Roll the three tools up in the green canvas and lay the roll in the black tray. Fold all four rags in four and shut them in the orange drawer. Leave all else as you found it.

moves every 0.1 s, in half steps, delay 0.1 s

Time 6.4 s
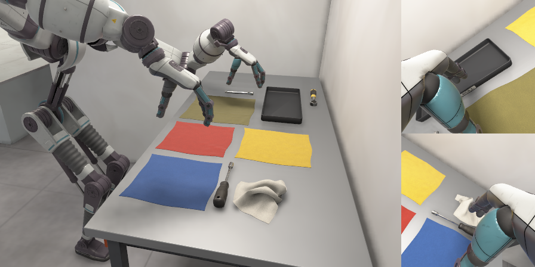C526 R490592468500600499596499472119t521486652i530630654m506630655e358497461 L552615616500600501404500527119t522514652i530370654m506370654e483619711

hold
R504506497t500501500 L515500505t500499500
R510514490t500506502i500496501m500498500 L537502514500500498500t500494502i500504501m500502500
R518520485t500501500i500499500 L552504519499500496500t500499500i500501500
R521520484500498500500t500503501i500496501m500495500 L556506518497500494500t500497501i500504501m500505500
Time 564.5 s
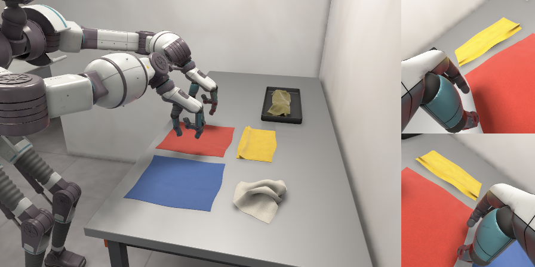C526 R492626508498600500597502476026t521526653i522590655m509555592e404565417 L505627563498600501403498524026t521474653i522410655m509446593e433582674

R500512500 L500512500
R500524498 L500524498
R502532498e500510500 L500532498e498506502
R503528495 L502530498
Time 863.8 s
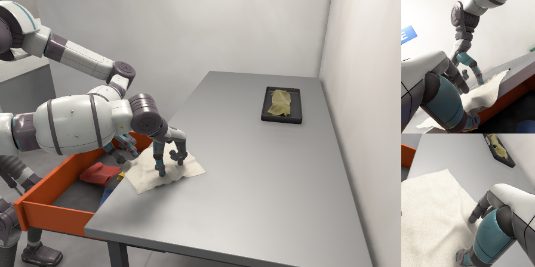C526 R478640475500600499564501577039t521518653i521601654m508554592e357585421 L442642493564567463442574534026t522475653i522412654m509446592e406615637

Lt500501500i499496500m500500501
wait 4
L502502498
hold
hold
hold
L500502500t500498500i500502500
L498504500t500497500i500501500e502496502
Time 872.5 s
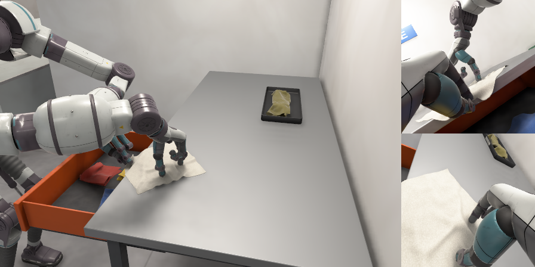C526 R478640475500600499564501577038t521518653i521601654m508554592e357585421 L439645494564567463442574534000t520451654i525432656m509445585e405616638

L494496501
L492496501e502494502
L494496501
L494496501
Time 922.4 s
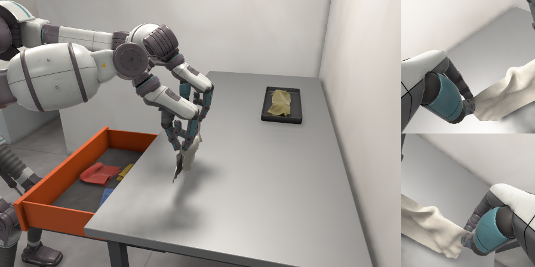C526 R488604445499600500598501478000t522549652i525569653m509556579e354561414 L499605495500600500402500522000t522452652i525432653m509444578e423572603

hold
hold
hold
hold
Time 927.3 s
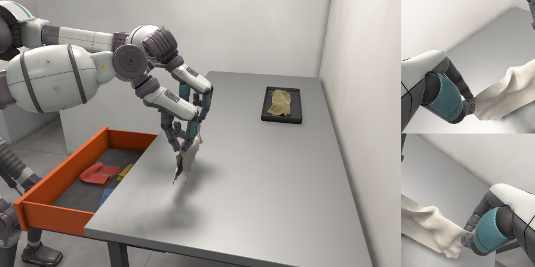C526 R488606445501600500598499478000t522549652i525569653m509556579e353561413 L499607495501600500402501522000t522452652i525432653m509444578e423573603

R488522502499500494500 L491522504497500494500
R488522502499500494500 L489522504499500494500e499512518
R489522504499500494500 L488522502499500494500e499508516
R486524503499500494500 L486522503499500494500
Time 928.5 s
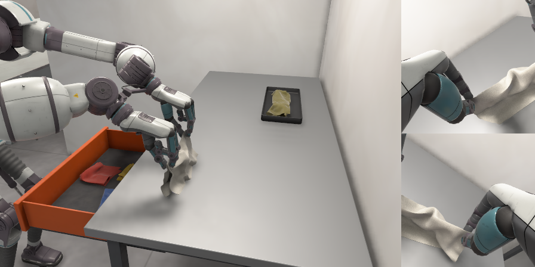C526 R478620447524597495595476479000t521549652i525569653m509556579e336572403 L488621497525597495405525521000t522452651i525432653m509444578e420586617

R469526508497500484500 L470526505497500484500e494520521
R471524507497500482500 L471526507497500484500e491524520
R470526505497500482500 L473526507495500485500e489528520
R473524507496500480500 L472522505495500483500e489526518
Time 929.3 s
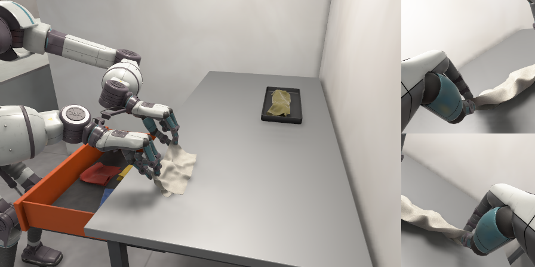C526 R467630450548587489585451481000t521549652i525569654m509556579e321583398 L477630499548587489415549519000t522452651i525432653m509444578e416597626

R474524505496500478500 L474522505496500480500
R476522504496500478500 L474520505494500479500e489524508
R476520504494500479500e472530501 L477520506494500479500
R476520504494500481500e474526501 L477520506496500480500
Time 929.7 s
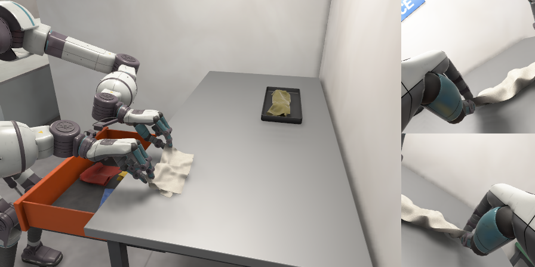C526 R462633451560579487577438483000t521549652i525569654m509556579e314591398 L472634500560578486423562517000t522452651i525432653m509444578e414603628

R477518506496500480500e476526502 L477520506496500480500
R478520504496500480500 L478518504496498480500
R486512503497502486500 L486512503497498486500
hold
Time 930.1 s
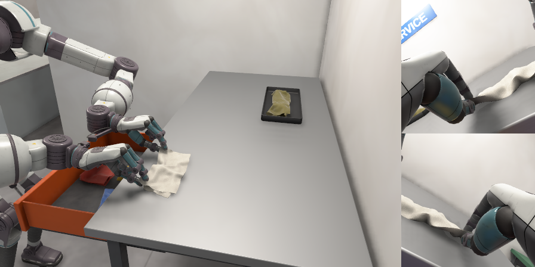C526 R458636452571569485567428485000t521549652i525569654m509556579e309596398 L468637502571569484433573515000t521452651i525432653m509444578e411608629

hold
hold
hold
hold
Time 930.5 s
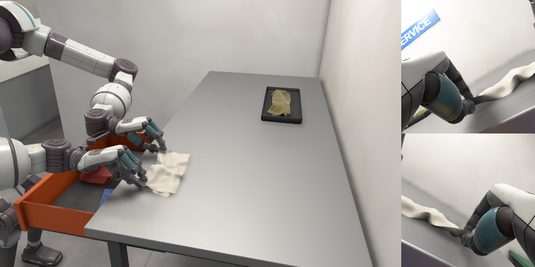C526 R457637452572567484566426485000t521549652i525569654m509556579e308598398 L468638501573567484435574514000t521452651i525432653m509444578e411609629

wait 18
R504498499t502517494i503484494m500500501 L504498499t502484495i502516494
R508496499t501507498i501493498m500499506 L508496499t502485495i502514495
R510494498t500496501i499503501m500499511 L510496498t502490497i502510497m500500502
R506494499t500494501i499505501m500499511 L506496499t501500500i500501500m500502508
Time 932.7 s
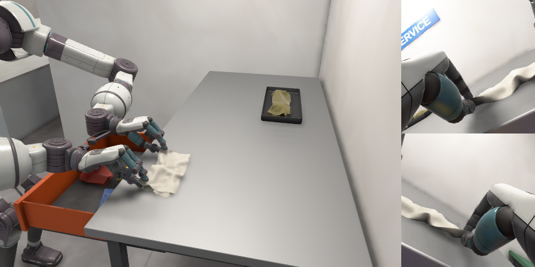C526 R458637452572567484566426485000t521548652i525569654m509555582e308598398 L469637501573567484435574514000t521451652i525431654m509444578e411609629

R504494499t500489501i499509501 L504494499t500509501i499492501m500503510
R502494500t500495501i499503501m500500504 L502494500t500507501i499494501m500501510
Rt500496500i499504500 L502494500t500509501i499491501
R498496500t500499500i500501500 L500494500t500503501i499497501m500500503
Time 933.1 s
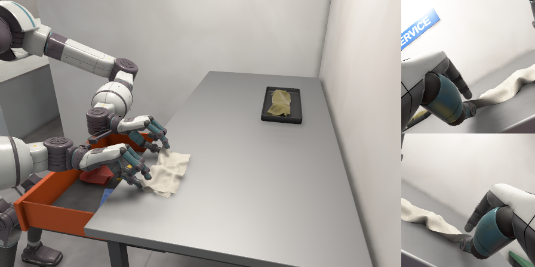C526 R459636451572567484566426485005t521540654i524576655m509554592e309597398 L469636501573567484435574514002t521458653i524425655m509446590e411608629

R492494501t500496500i499505500 L492494501t500505500i499495500m500500503
R484494503t500499500i500501500 L482494503t500501500i500499500
R472494505t500496500i500503500 L472494505t500504500i500496500e499498506
R467494508t500499500i500501500 L467494508t500501500i500499500e499498508
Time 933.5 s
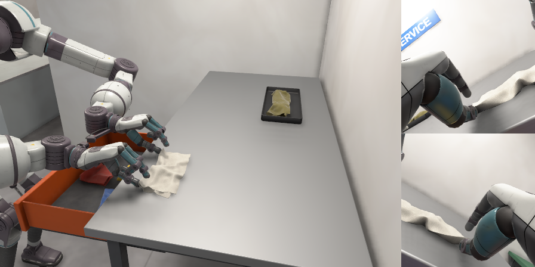C526 R457635452572567484566426485008t521538653i523579655m509554593e308597398 L467635502573567484435574514009t521463653i523421655m509446593e411608629

R469492506t500496500i499504500 L469494508t500504500i499497500e499500506
R472492505t500499500i499501500 L472494505500500502500t500501500i499499500
R484486503501500508500t500496500i499504500 L484486503501500508500t500504500i499497500
R490482502503500516500t500499500i500501500 L490482502503500516500t500501500i500499500
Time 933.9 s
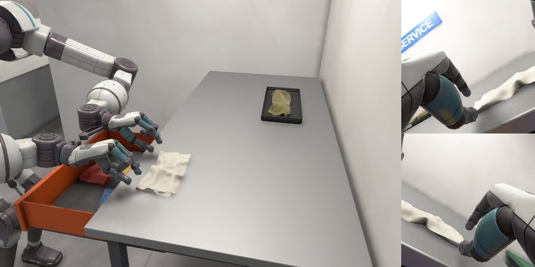C526 R450633453572568484566426485013t521535653i523581655m509554593e304595396 L461634503572567484434574514013t521465653i523419655m509446593e411608631

R496474501503500518500t501497500i500503500 L496474501505500517500t500503500i499497500
R496470503504498520500t500499500i500501500 L494470501506500519500t500501500i500499500e512472498
R496462503504498520500t500497500i499503500 L496460501504500520500t501503500i500497500e514468497
R496456501504500520500t500499500i500501500 L498456500504500520500t500501500i500499500e516468497
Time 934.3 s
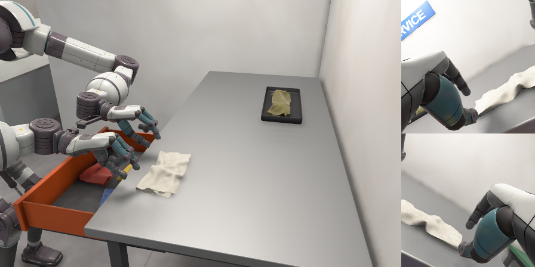C526 R449628454563577486575436483017t521532653i523584655m509554593e304590395 L459628503563576486425564516016t521468653i523416655m509446593e412605631

R498454500504500520500t500497500i500503500e513456492 L500454500506500519500t500503500i499497500e515468495
R500448500504500520500t500499500i500500499 L500448500506500519500t500501500i500499500e515466493
R502444498506500519500t500497500i499503500 L502442500504500520500t500503500i499497499e515462491
R500446500506500519500 L500448500503500518500e515466491
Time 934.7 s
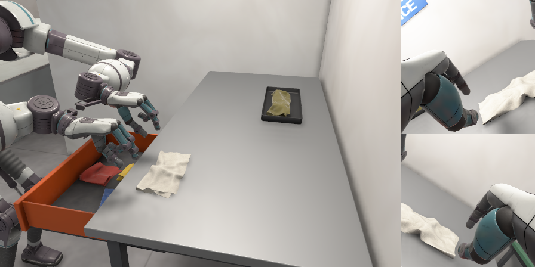C526 R448618454552585488583447482020t521530653i523586655m509554593e306581393 L459619504552585489417553518020t521470653i522414655m509446593e415598630

R502462500502500512500 L500462500502500512500i500498500
hold
hold
hold
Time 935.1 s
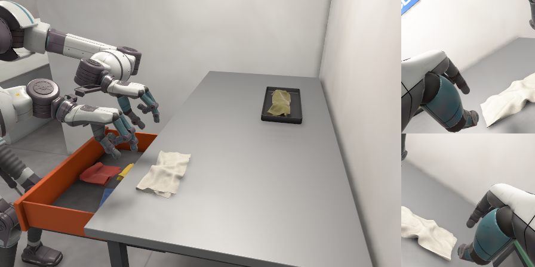C526 R448613454546588490586453481023t521528653i522588655m509554593e309576392 L458613504546588490414547519023t521472653i522412655m509446593e417593629

hold
R506496501499486506500 L499496514502508502500
R513494502500472510500 L497494527505518503500
R517490503500466510500t500496500i499504500 L499492537505522505500
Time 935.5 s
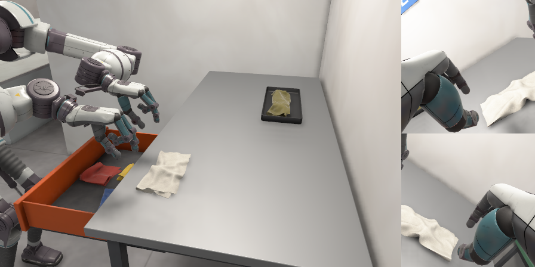C526 R449612454544590492588455486023t521528653i522588655m509554593e309575392 L458613505545589489414546523023t521472653i522412655m509446593e417593630

R517492505500466510500t500499500i500500499 L497492539505522505500
R519494503498466511500t501497500i500503500 L499492537503522508500e488474569
R519496503498466511500t501500500i500501500 L498492535503524508500
R517496505500466512500t500496500i499504500 L499492537505522507500
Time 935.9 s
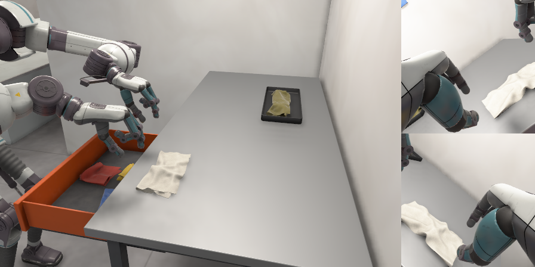C526 R452611455538593500592463509026t521526653i522590655m509554593e309570392 L458611512539591486417542537023t521472653i522412655m509446593e415589644

R518496507500466512500t500499500i500501500e521468502 L497492537505522505500
R520496507500466512500t500496500i500504500e527468505 L499492537503522506500
R520498507500466510500t500499500i500501500 L499492537503522508500
R520500507500466512500t500496500i500504500 L498494535503522508500
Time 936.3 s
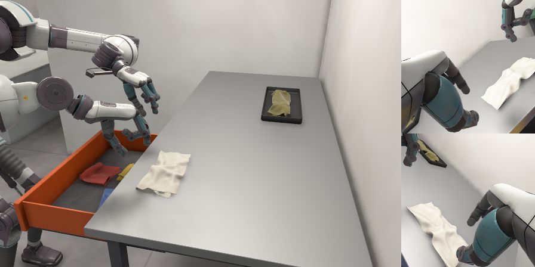C526 R455611456528596507590471531031t521523653i522594655m509554593e314564392 L457610520533593483423537552023t521472653i523412655m509446593e412584656

R520500507500466510500t500499500i500501500 L498494535503522508500
R518498509498468509500t500496500i500504500 L498494535505522507500
R517502513495470507500t500499500i500501500 L499492537505524507500
R517504515493472505500t500496500i500504500 L498492535503524508500
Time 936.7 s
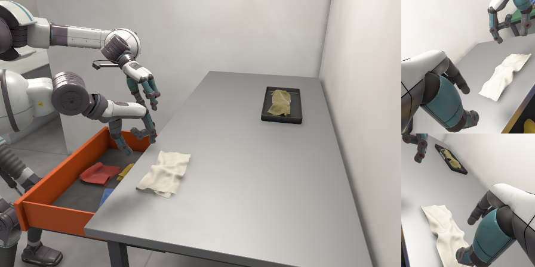C526 R459611458520597512582477552035t521520653i522597655m509554593e321564395 L456608527526595482431532565023t521472653i523412655m509446593e408579666

R519506513493472505500t500499500i500501500e546502520 L499492537503522508500
R519508515493470505500t500496500i500503500 L500492535505522507500
R519510515493470505500t500498500i499501500 L500494535505522507500e484468533
R517516515493472505500t500497500i500502500 L498494535505522507500e483470532
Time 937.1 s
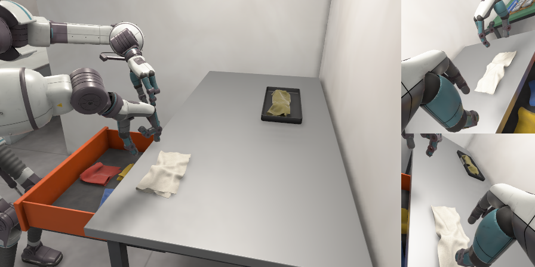C526 R462612462514598510570483570039t521517653i522599655m509554593e331565399 L455607534519596482441526576023t521472653i523412655m509446593e404573675

R517516515493474505500t500499500i500501500 L499492537503520508500e481476532
R518516519493472505500t500498500i500502500 L498492535503522508500
R520518519493472505500 L498492535505522507500
R520520521493472505500 L500492533505522507500
